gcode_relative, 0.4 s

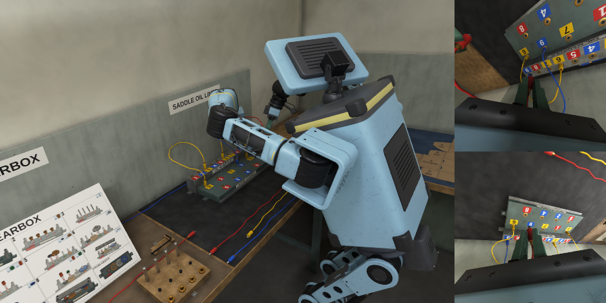R 469 -157 218, 24 27 -93, -50 86 12, 11. L 595 -81 221, 14 -39 -91, 69 70 -19, 11. Base. Camera -248 944 760, 60 -67 -44, -77 -63 -8

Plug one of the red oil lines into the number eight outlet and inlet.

T1 G91 G1 X28.1 Y16.2 Z-51.4 A1.3 B-6.4 C-1.3 S0.5
T2 G91 G1 X41.8 Y-25.8 Z-38.6 A-1.5 B-7.1 C1.3 S0.0
